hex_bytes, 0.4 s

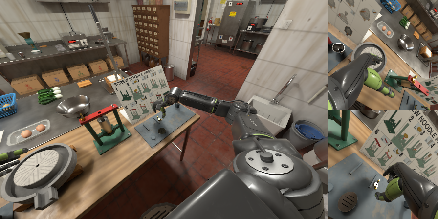R -33 529 528, 0 100 0, -74 0 67, 37, tips 15 11 124, 15 83 126, 6 44 75, -10 40 66, -22 39 60. L -455 336 162, 42 46 78, 84 -51 -15, 96, tips 15 12 123, 21 -106 124, 4 -106 125, -13 -107 122, -28 -104 102. Base. Camera 605, 0 68 73, 100 0 0

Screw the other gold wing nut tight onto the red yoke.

78B8778DF8008008009DA8008008008008008008008008008008008008008008007FF8037FD800800800000800800800800800800800800800800800800800800800800800800
